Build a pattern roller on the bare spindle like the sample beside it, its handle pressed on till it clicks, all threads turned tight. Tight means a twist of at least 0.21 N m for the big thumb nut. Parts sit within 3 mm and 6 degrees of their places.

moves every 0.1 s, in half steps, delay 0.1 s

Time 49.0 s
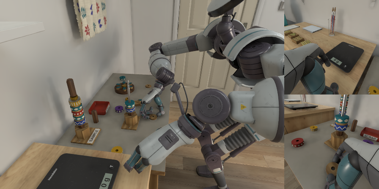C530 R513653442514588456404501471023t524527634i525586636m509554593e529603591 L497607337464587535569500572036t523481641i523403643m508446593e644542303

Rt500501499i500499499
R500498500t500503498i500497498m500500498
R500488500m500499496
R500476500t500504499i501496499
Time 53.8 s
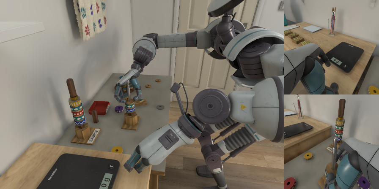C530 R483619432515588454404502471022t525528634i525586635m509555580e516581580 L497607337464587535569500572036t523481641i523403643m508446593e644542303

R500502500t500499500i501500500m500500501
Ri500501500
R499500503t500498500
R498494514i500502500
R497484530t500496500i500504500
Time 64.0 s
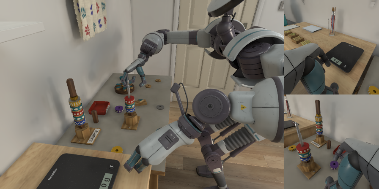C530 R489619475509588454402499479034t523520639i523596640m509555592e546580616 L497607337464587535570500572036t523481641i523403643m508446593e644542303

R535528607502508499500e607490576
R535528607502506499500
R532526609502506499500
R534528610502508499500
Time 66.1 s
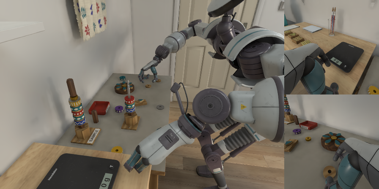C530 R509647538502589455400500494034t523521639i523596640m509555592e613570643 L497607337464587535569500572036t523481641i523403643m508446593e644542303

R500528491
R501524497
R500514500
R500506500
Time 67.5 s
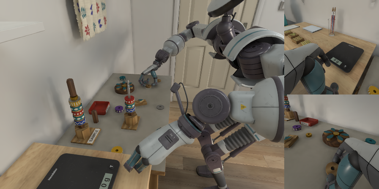C530 R509653536502589455400500494023t524527633i525586635m509555592e611572643 L497607337464587535569500572036t523481641i523403643m508446593e644542303

Rt500501500i500499500
R500498500t500503499i500497499m500500499
R500488500t501504498i501496498m500500496
R499476498t501506498i501494498
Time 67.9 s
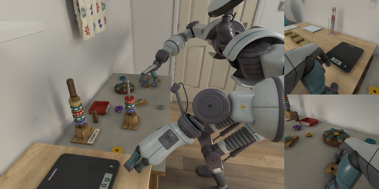C530 R509652536502589455400500494022t524528634i525585636m509555591e611572643 L497607337464587535569500572036t523481641i523403643m508446593e644542303

R497466493m500500496
R496462482t500504499m500500496
R490454460t499503499i500495498m500500496e468500497
R484450439502502499500i501495498m500500496
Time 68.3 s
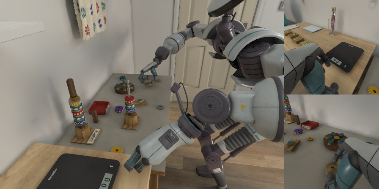C530 R509645533502589455400500494021t525528634i525586636m509555586e610571643 L497607337464587535569500572036t523481641i523403643m508446593e644542303

R477442418m500500496
R476438407500502500500t500504498i501494498
R476440407t500505498i501493498m500501497
R476438407500502500500i501492497
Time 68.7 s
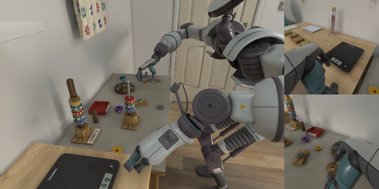C530 R504633516502590456400500496022t524528634i525586636m509555581e592575639 L497607337465587535569500572036t523481641i523403643m508446593e644542303

R478438406500502500500t500506498m500501498e385512463
R476438407500502500500t500507497i501491496e382502456
R476438407500502500500m500500499e381496450
R476440407500502500500m500500499e381496441
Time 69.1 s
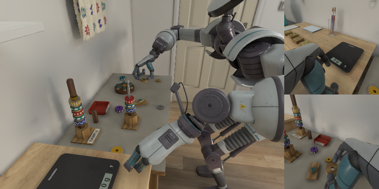C530 R499620498501590456400500498022t524528634i525586636m509556579e568576631 L497607337465587535569500572036t523481641i523403643m508446593e644542303

R476438407e385492435
R477438409500502500500e389486429
R477438409e393480422
R478440406501502502500e396476416
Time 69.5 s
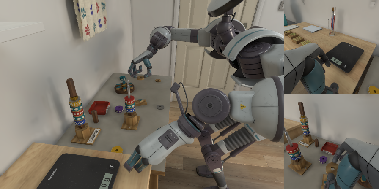C530 R495608479501590456400501499022t524528634i525585636m509556579e546574617 L497607337465587535569500572036t523481641i523403643m508446593e644542303

R476438407501502502500e403470416
R476438407e410468412
R477438409498504501500e418464406
R478436406e425460407
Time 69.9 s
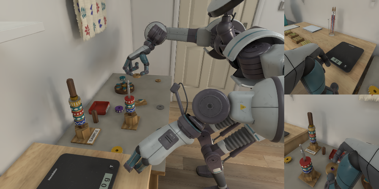C530 R490596461500590456400500501022t524528634i525585636m509556579e527567599 L497607337465587535569500572036t523481641i523403643m508446593e644542303

R478440406e432456404
R476448407500498500500
R474464408500496500500i502492497
R477486414500494500500i502491497
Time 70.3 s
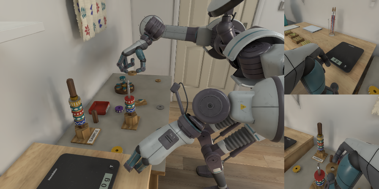C530 R485585442501590456400501500022t524528634i525586636m509556579e515560580 L497607337465587535569500572036t523481641i523403643m508446593e644542303

R482504433e470498441
R488510457499496503500
R495508480
Rt500505498i501493498
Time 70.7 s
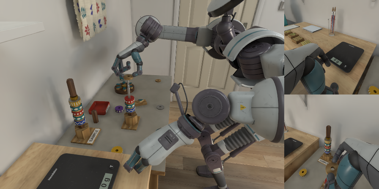C530 R483586432501590456400500497022t524528634i526585636m509556579e510560571 L497607337465587535569500572036t523481641i523403643m508446593e644542303

Rt500503498i500495498
Rm500499501
Rm500499502
R498506501
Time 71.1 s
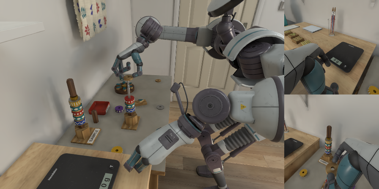C530 R483586432501590456400500497021t524529634i525586636m509555580e510560571 L497607337464587535569500572036t523481641i523403643m508446593e644542303

R499514503
R499526503498500501500
R499536503
R498544501
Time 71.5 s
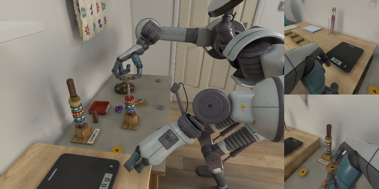C530 R483591432501589455400499497021t524529634i525586636m509555581e511564572 L497607337464587535569500572036t523481641i523403643m508446593e644542303

R500546500e503524505
R502548499e503524505
R503550501e503526507
R501560502e504536503
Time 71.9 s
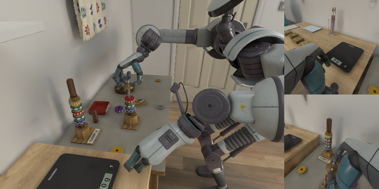C530 R483600432501589455400499497021t524529634i525586636m509555581e511569573 L497607337464587535569500572036t523481641i523403643m508446593e644542303

R498566501e504540505
R500562500e504536505
R500546500
R500526500
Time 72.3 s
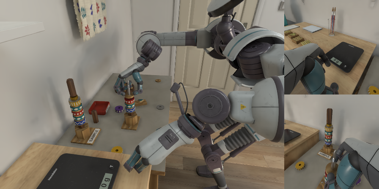C530 R483612432501589455400499497021t524529634i525586636m509555581e512576573 L497607337464587535569500572036t523481641i523403643m508446593e644542303

hold
Rt499503499i501494498m500500501
R500504500t499504499i501493498m500501500
Ri501492498m500501499
Ri501494498m500500499
Rt500501499i500498499m500499500
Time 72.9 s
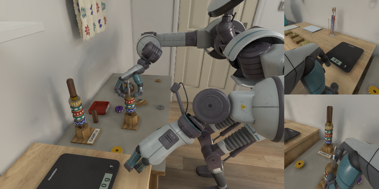C530 R483613432501589455400499497022t525528634i526586636m509556580e512577573 L497607337464587535569500572036t523481641i523403643m508446593e644542303

R498502501t500499500i500501500m500499501
hold
R499500503i500501500
R500494513t500498500i500502500
R498486529t500496500i499504500
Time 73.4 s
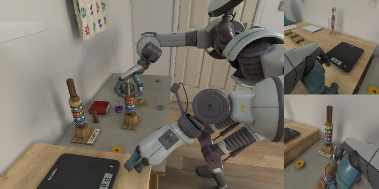C530 R483613432501589455400499497023t525527634i525587635m509555581e513577574 L497607337464587535569500572036t523481641i523403643m508446593e644542303

R497480559t499493504i498508503m500500503
R496478581t497493508i498508507m500500507e541482578
R491488602500502500500t497496506i498506507m500500508e555486593
R488498610500504500500m500500507e564492598
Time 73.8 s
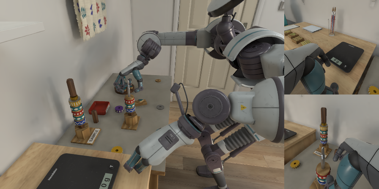C530 R482609445500589455400499497035t523520639i523596641m509555586e520574588 L497607337464587535570500572036t523481641i523403643m508446593e644542303

R485514613499506498500t499500501m500500505e572506596
R481518611497506499500e577508592
R480522611499506498500t501500501e579504587
R480524611499506498500m500500501e582506581
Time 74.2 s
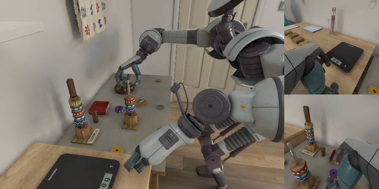C530 R478612467499589454400499501036t522519641i523597643m509554592e535575607 L497607337464587535569500572036t523481641i523403643m508446593e644542303

R480524611500506500500e584504575
R480526611498506501500e585500568
R480526611500506500500
R480524611500506500500
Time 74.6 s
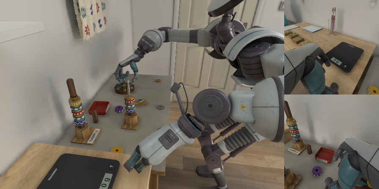C530 R474617489497589454400499505036t523519642i523597643m509554593e552576621 L497607337464587535569500572036t523481641i523403643m508446593e644542303

R481524611500506500500
R481524611497508499500e582492547
R481522611497508499500e580488544
R480524611500506500500e575492537
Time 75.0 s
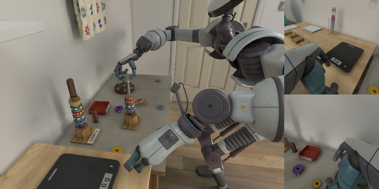C530 R470622512495588453400500510036t523519642i523597643m509554593e569575631 L497607337464587535569500572036t523481641i523403643m508446593e644542303

R481526611500506500500e570494531
R480524611500506500500e566490528
R480522611498506501500
R481524611498506501500
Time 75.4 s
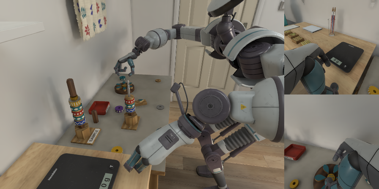C530 R466626534493588453401500514036t523519642i523597643m509554593e582573637 L497607337464587535569500572036t523481641i523403643m508446593e644542303

R481524611500508500500
R480524611499508498500
R480524611499506498500
R481528609498506501500e533490509
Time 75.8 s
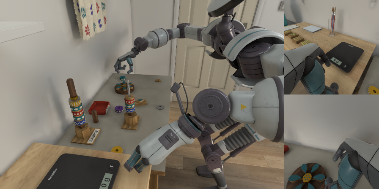C530 R462631556491587452402500518036t523519642i523597643m509554593e591573639 L497607337464587535569500572036t523481641i523403643m508446593e644542303

R485542595500506500500
R487552575
R492552544500502500500
R496542520
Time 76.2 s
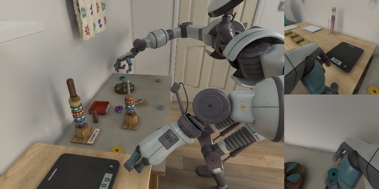C530 R459640574490587452402501521036t523519642i523597643m509554593e594573640 L497607337464587535569500572036t523481641i523403643m508446593e644542303

R500524504
hold
hold
hold
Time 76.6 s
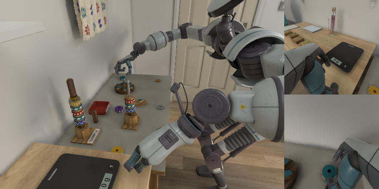C530 R458644575490587452402500521036t523519642i523597643m509554593e594574640 L497607337464587535569500572036t523481641i523403643m508446593e644542303

R498508492
R496518486
R497528484
R496528486
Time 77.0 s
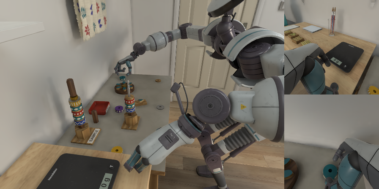C530 R458646573490587452402500521036t523519642i523597643m509554593e593575640 L497607337464587535569500572036t523481641i523403643m508446593e644542303

R498528492
R500524496
hold
R500504500
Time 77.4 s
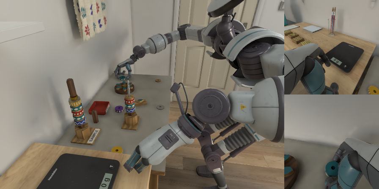C530 R458651572490587452402500521036t523519642i523597643m509554593e591576639 L497607337464587535569500572036t523481641i523403643m508446593e644542303

Rt500499500
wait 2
R499504498t501503494i501497494
R499506498t501505492i501496492
R498506496i501496494
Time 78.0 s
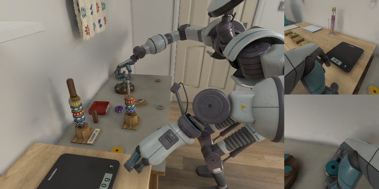C530 R458652571490587452402500521033t523521638i523595640m509554593e591577639 L497607337464587535569500572036t523481641i523403643m508446593e644542303

R499504498t501504496i501495497
R499504498i500500499
R499502498t500499503i500499500
R499490498t500502502i501496499m500500498
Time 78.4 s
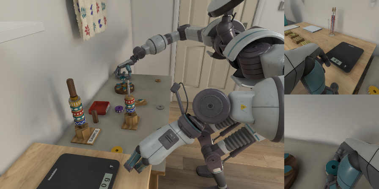C530 R458652571490587452402500521028t524525633i524593635m509554592e591577639 L497607337464587535569500572036t523481641i523403643m508446593e644542303

R500474496t500506501i501492498m500500496
R503458479t500509499i501492498
R508450456t500509497i501491497m500500496
R512446428t501509495m500500496e488490497
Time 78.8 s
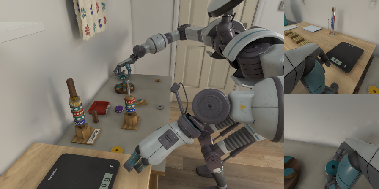C530 R458647568490587452402500521027t524525636i525590635m509554588e591576639 L497607337464587535569500572036t523481641i523403643m508446593e644542303

R515448411m500500496e480490496
R517450399i501492498m500500496
R518454398t501508498m500500496
R518450397
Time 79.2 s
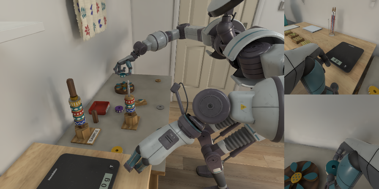C530 R461636551490587452402500521026t524526633i525590635m509555583e586575638 L497607337465587535569500572036t523481641i523403643m508446593e644542303

R518450398m500500497
R517450399e447498481
R517450399t500508498m500501498e444496480
R517452399e437496474
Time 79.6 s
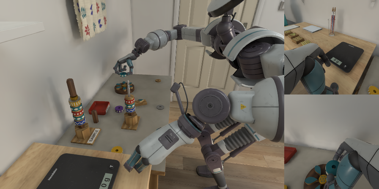C530 R465626531490587452402500522026t524526633i525590635m509555580e576575634 L497607337464587535569500572036t523481641i523403643m508446593e644542303

R518452398e433498470
R518452398e428496465
R517450399e424494461
R518450397e419494454
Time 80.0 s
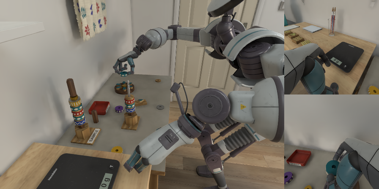C530 R469616511490587452402500521027t524526633i525590635m509556579e562574628 L497607337464587535569500572036t523481641i523403643m508446593e644542303

R518450397e416492449
R518450398e415486443
R517450399500498500500e415482438
R518450398e417480431
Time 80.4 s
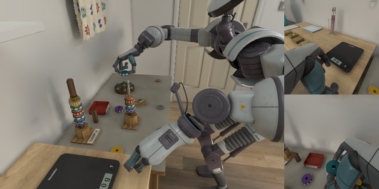C530 R472607490490587452402500521027t524526633i525590635m509556579e545572617 L497607337465587535569500572036t523481641i523403643m508446593e644542303

R518452398e417480427
R517450399e420474419
R517452399e421472413
R517446399e426466409
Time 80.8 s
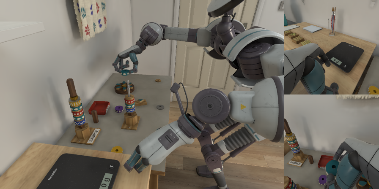C530 R476597470490587452402500521027t524526633i525590635m509556579e529567601 L497607337464587535569500572036t523481641i523403643m508446593e644542303

R518454398e430464407
R518454398
R518460397500502500500
R517474399500504500500e444472396
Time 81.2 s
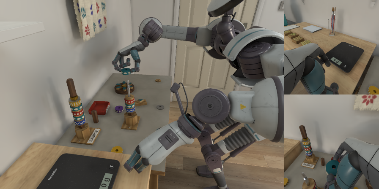C530 R480587450490587452402500521027t524526633i525590635m509556579e516560582 L497607337465587535569500572036t523481641i523403643m508446593e644542303

R515492406500504500500
R511504430
R507510455
R504508480
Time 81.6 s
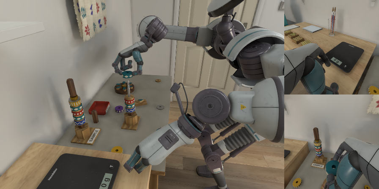C530 R482586433489587452403500523027t524526633i525590635m509556579e508558566 L497607337465587535569499572036t523481641i523403643m508446593e644542303

hold
hold
hold
hold
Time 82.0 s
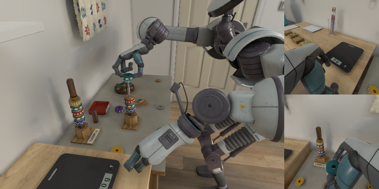C530 R483586432489587452403500523027t524526633i525590635m509556579e508559565 L497607337464587535569500572036t523481641i523403643m508446593e644542303

R499510498503500501500
R501520497
R501532497503500501500e498508496
R500538500
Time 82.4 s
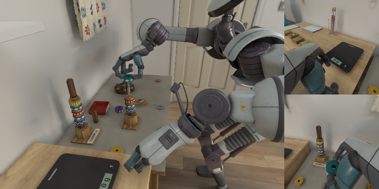C530 R483590431489588453403500523027t524526633i525590635m509556579e508560565 L497607337464587535569500572036t523481641i523403643m508446593e644542303

R500542500
R500544500
R500548500
R500550500e502524504
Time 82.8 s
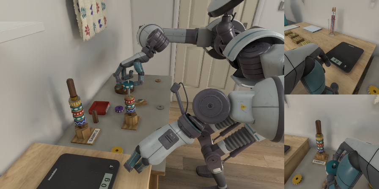C530 R483598431489588454403499523027t524526633i525590635m509556579e508565565 L497607337464587535569500572036t523481641i523403643m508446593e644542303

R500556500
R501558502
R501548502
R502534499
